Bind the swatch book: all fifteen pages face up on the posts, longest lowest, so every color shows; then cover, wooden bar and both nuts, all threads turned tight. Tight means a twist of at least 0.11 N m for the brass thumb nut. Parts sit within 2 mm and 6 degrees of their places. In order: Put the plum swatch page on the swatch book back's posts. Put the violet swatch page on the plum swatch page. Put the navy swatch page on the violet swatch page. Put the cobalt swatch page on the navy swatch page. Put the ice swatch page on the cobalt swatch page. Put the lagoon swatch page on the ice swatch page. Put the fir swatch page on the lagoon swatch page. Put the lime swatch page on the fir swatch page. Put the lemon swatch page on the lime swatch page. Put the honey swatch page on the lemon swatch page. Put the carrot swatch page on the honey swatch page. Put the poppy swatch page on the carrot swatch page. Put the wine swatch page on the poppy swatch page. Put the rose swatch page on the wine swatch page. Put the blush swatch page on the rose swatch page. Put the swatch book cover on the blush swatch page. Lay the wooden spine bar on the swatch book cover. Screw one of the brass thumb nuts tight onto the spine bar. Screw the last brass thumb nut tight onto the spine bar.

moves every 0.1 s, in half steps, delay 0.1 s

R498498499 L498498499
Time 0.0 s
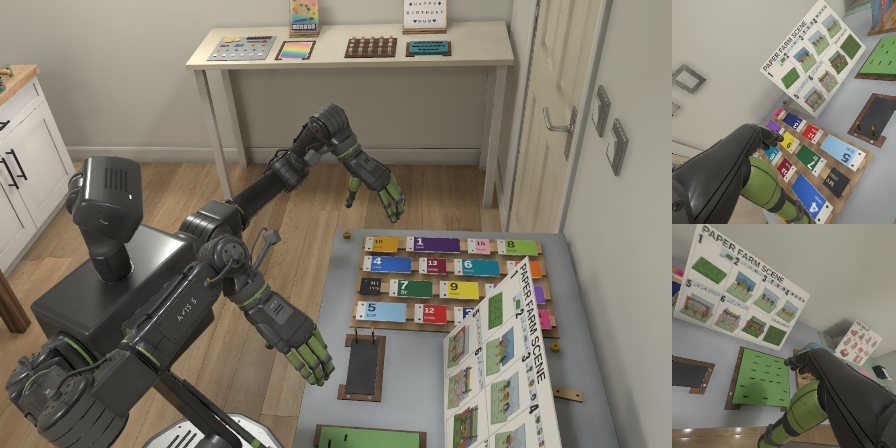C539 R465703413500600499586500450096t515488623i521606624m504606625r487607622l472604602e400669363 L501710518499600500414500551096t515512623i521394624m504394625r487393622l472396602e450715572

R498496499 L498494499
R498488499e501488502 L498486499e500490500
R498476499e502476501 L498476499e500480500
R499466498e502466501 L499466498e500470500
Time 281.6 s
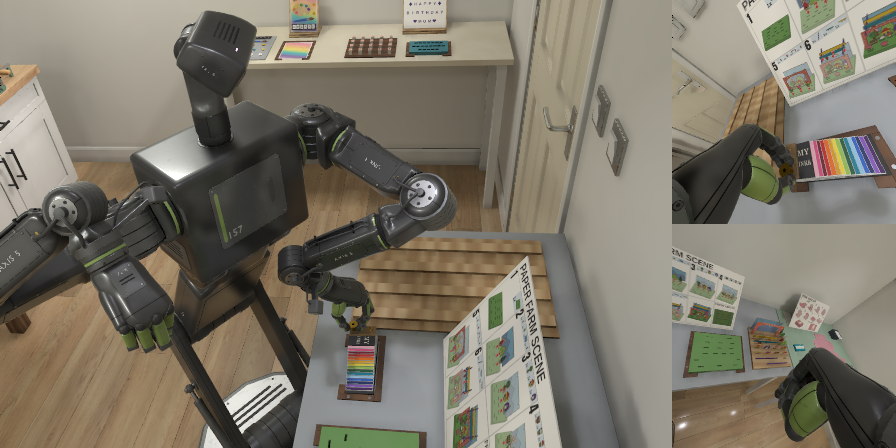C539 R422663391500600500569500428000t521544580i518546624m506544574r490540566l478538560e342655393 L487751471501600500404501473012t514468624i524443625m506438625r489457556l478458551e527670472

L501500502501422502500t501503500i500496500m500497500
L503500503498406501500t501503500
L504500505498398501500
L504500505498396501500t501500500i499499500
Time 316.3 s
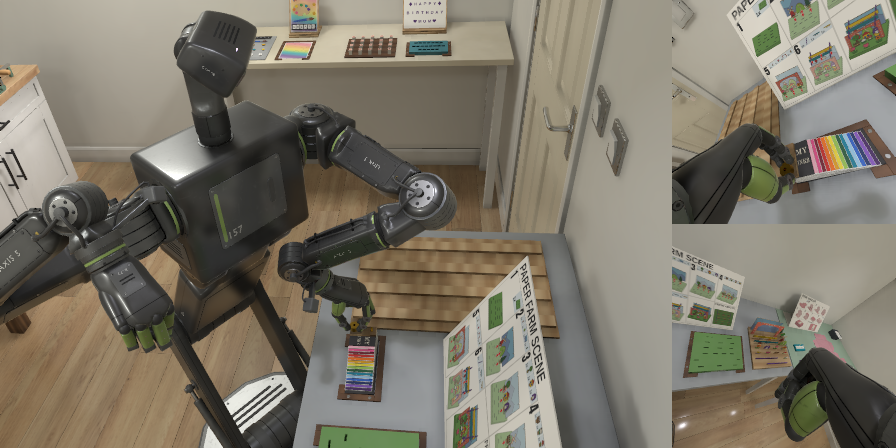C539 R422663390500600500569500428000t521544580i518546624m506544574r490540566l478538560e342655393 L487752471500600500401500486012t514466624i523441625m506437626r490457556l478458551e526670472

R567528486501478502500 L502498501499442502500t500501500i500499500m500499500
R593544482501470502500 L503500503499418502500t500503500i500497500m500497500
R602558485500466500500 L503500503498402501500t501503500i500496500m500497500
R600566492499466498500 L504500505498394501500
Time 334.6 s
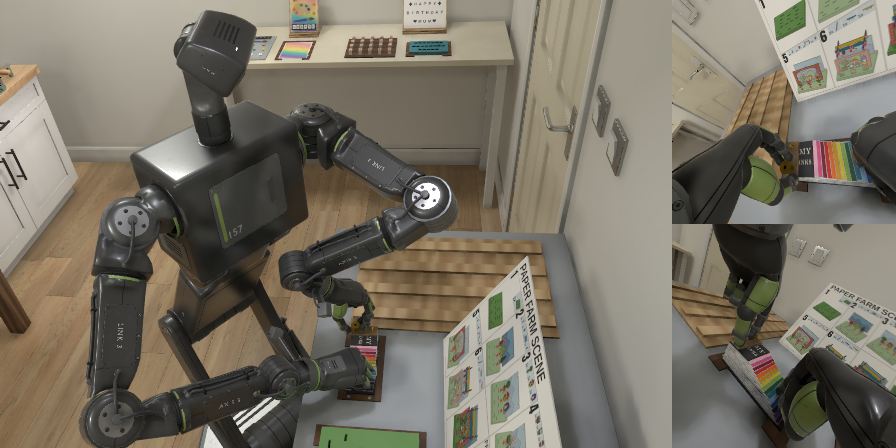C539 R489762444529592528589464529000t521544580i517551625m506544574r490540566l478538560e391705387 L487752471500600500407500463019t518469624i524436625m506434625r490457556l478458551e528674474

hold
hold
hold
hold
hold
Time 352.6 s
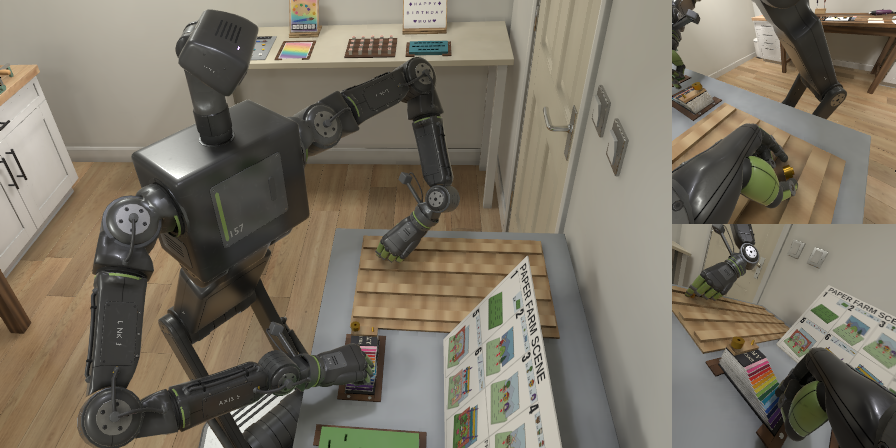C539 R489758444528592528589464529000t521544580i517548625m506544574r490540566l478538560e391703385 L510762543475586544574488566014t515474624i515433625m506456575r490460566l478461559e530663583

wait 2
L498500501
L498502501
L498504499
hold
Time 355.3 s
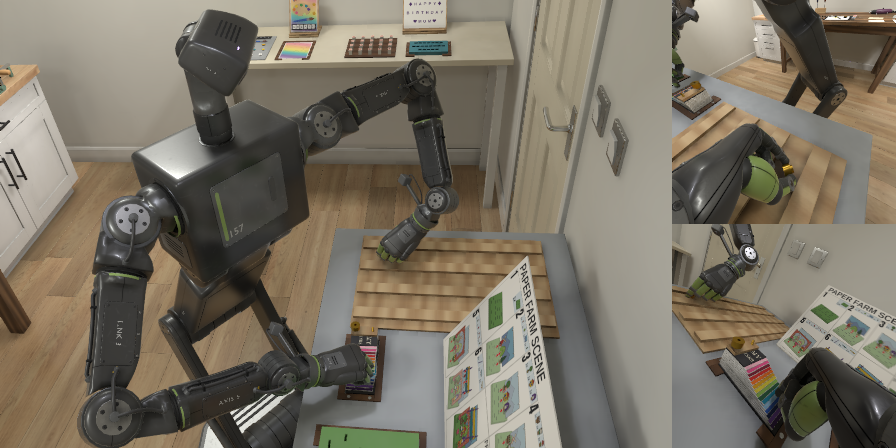C539 R489758444528592528589464529000t521544580i517548625m506544574r490540566l478538560e391703385 L510763543475586544574488566006t515469624i516438625m506456571r490460563l479461556e531664583

Lm500500497r500500497l500500498
L498494501
L498490501m500500497r500499497l500500498
L498484499
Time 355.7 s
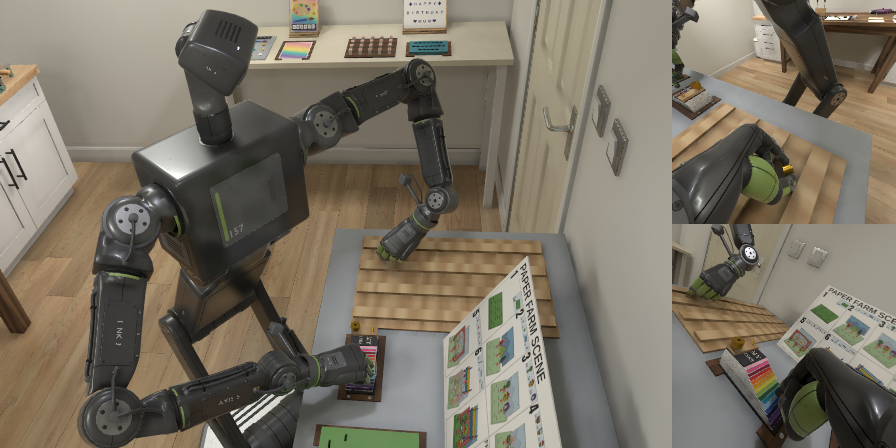C539 R489758444528592528589464529000t521544580i517548625m506544574r490540566l478538560e391703385 L510763543475586544574488566006t515469624i515439625m507456567r490460559l479460553e531664583

L498478499m500500497l500499499
L498470501
L498468501m500499498r499499499
L498472501
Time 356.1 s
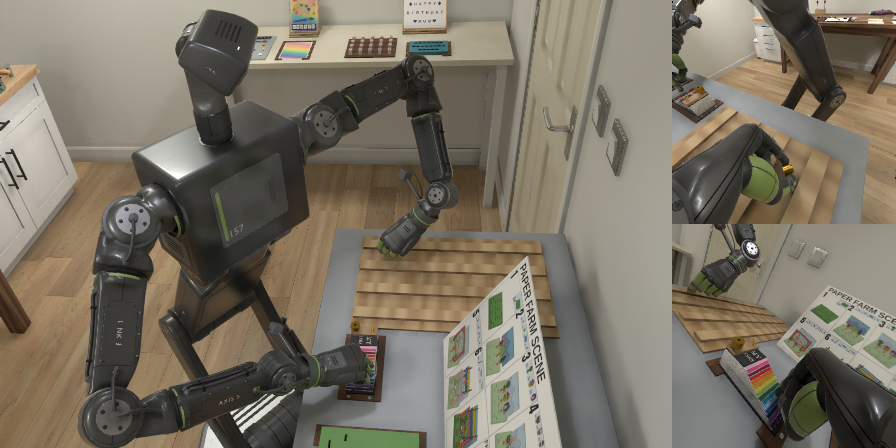C539 R489758444528592528589464529000t521544580i517548625m506544574r490540566l478538560e391703385 L510758543475586544574488566006t515469624i515439625m507456564r490459557l479460552e529661584

L498480501r500499499l500499499
L498486499497500497500
L499492498493498492500
L501494498488498481500
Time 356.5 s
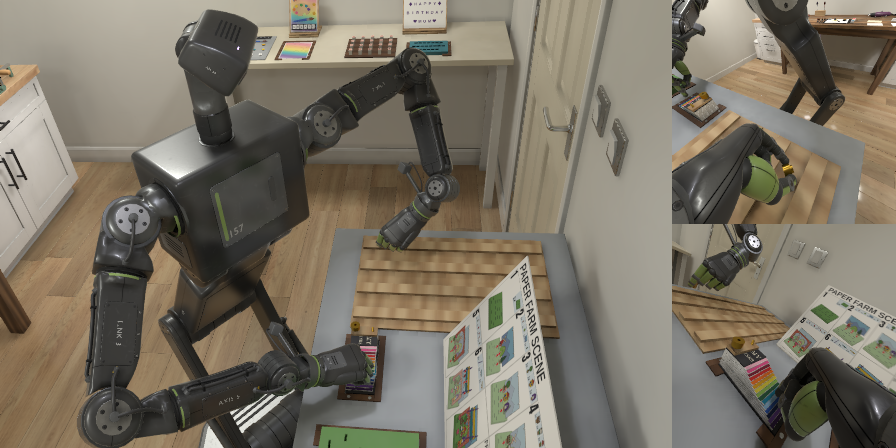C539 R489758444528592528589464529000t521544580i517548625m506544574r490540566l478538560e391703385 L510754543476587543574488566007t515469624i515438625m507455563r490458556l478459551e528658586

L501494496483498472500
L501492496480496470500
L503492495480496470500
L503494495481498472500
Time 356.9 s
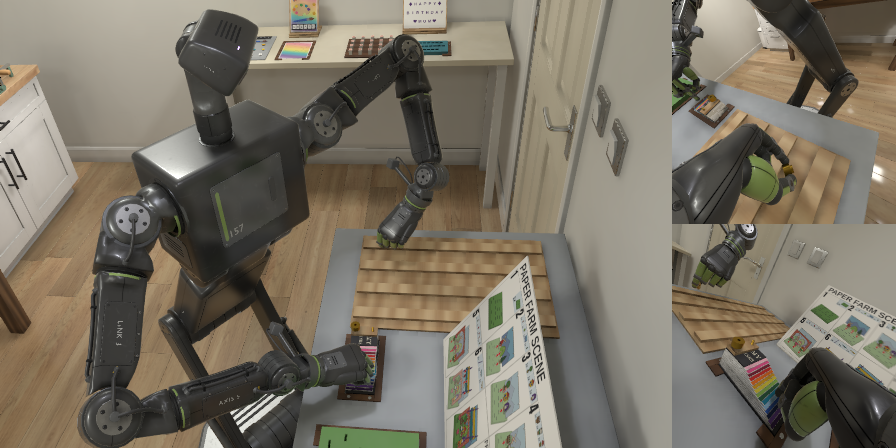C539 R489758444528592528589464529000t521544580i517548625m506544574r490540566l478538560e391702385 L511753542491594533570482569007t515469624i515438625m507455563r490458556l478458551e523650589

L502494493482498474500
L504494493482496476500
L504494493482496476500
L505496494482498476500
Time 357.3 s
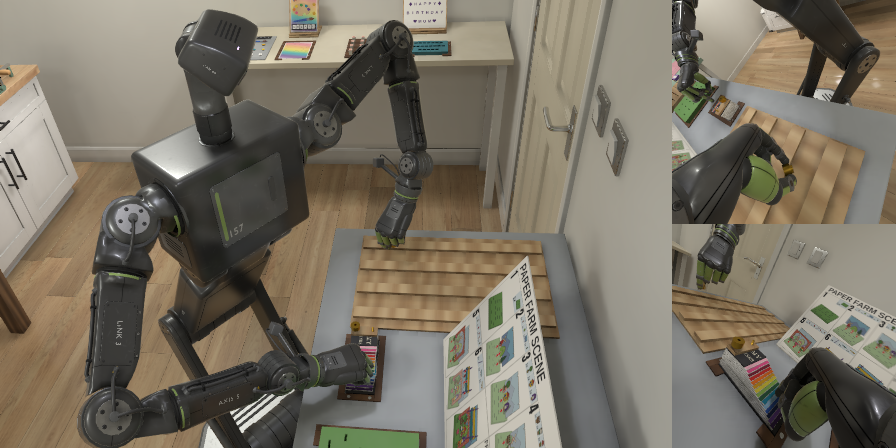C539 R489758444528592528589464529000t521544580i517548625m506544574r490540566l478538560e391702385 L513753540510598520564479574007t515469624i515438625m507455563r490458556l478458551e517642592

L505498494483498478500
L504498493483498480500
L504498493483498480500
L504498493481498481500
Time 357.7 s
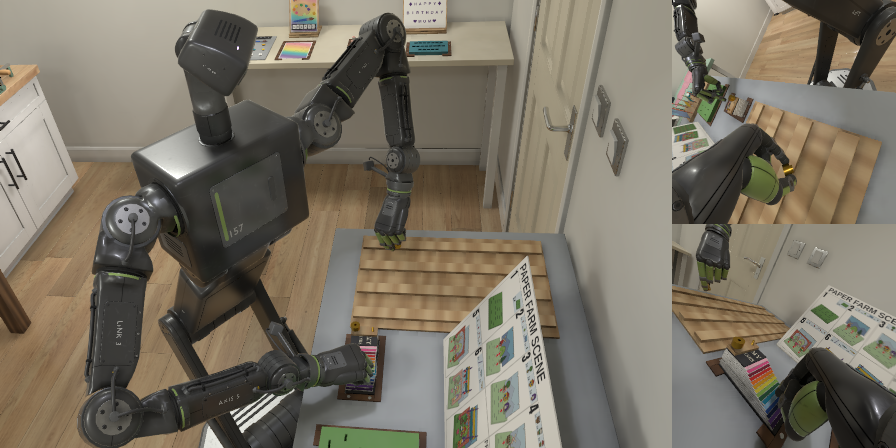C539 R489758444528592528589464529000t521544580i517548625m506544574r490540566l478538560e391703385 L515752538526596507559478578007t515469624i515438625m507455563r490458556l478458551e513638593

L504500493481498481500
L504502493481498481500
L504502493482498482500
L506502494482500482500
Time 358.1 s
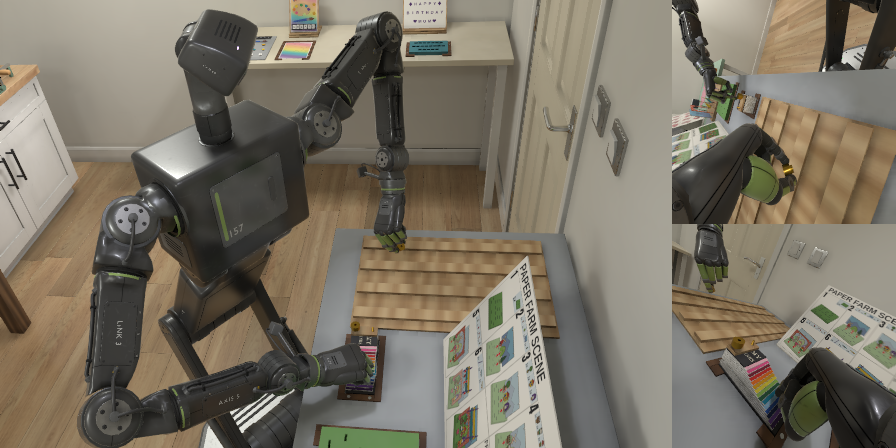C539 R489758444528592528589464529000t521544580i517548625m506544574r490540566l478538560e391703385 L517753536540592495555481581007t515469624i515438625m507455563r490458556l478458551e512638594

L505504494482500482500
L504504493480500483500
L506504492480500481500
L506506492480502481500
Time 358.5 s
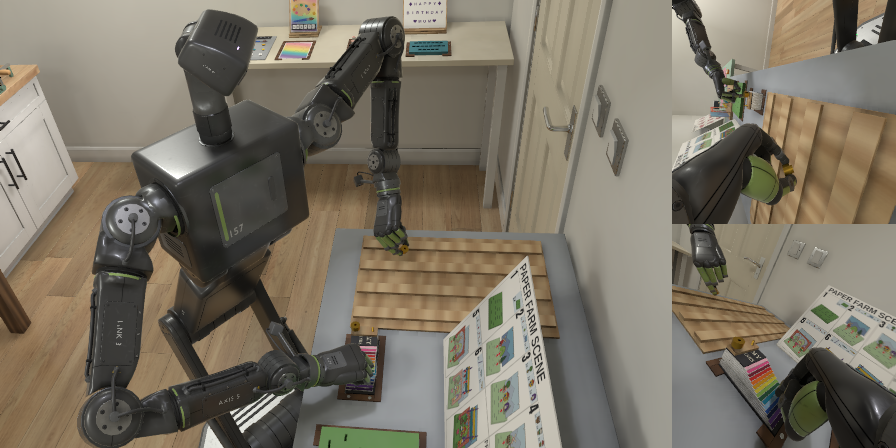C539 R489758444528592528589464529000t521544580i517548625m506544574r490540566l478538560e391703385 L519753535552584483552486584007t515469624i515438625m507455563r490458556l478458551e514640594

L506506492480502481500
L506506494478504482500
L506508494478504482500
L506508494478504482500e533542484
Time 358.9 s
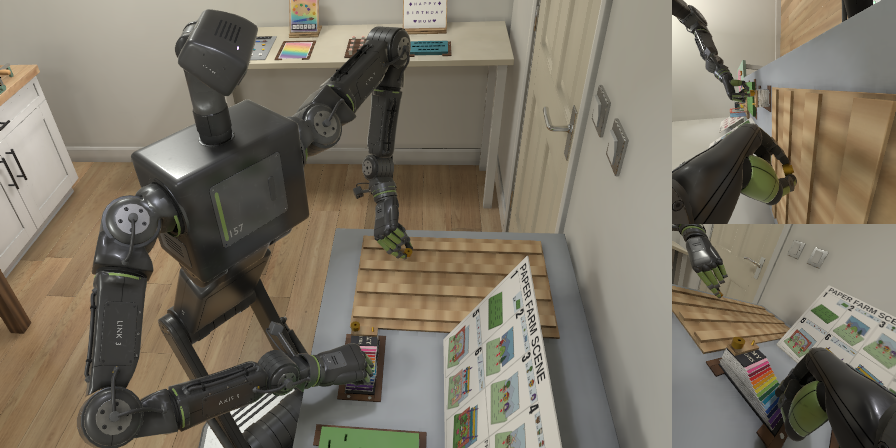C539 R489758444528592528589464529000t521544580i517548625m506544574r490540566l478538560e391703385 L522755533562572469552492585007t515469624i515438625m507455563r490458556l478458551e517646593

L506508494475504480500e536546481
L505506494481504485500e528544481
L501502496488504489500
L499498498
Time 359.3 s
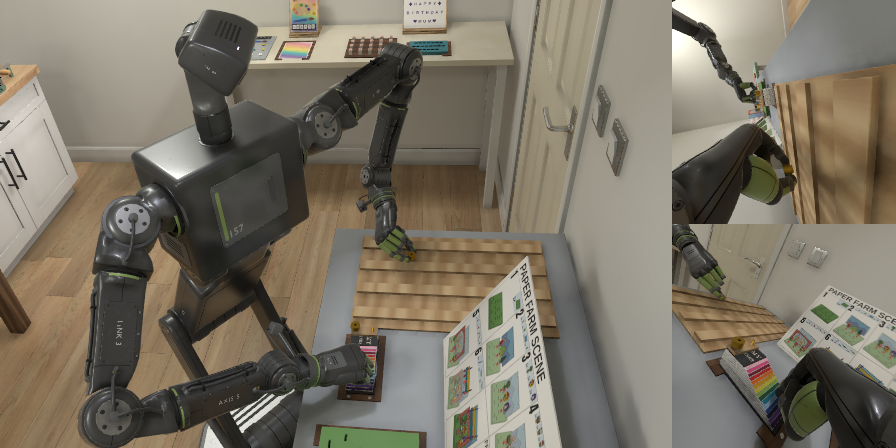C539 R489758444528592528589464529000t521544580i517548625m506544574r490540566l478538560e391703385 L523756531569557456554499584007t515469624i515438625m507455563r490458556l478458551e524656589

L499498498498500499500
hold
hold
hold
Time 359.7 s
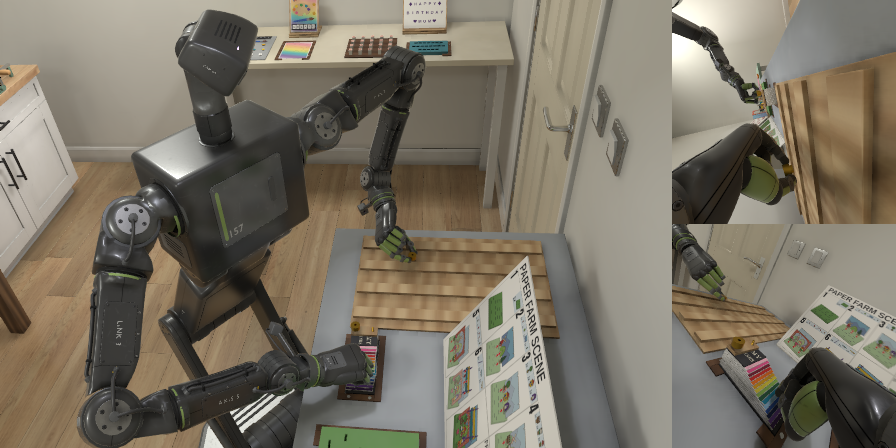C539 R489758444528592528589464529000t521544580i517548625m506544574r490540566l478538560e391703385 L524756531570554454555500584007t515469624i515438625m507455563r490458556l478458551e525657588

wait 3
L499504502
L500512506
L497516505
L499514502
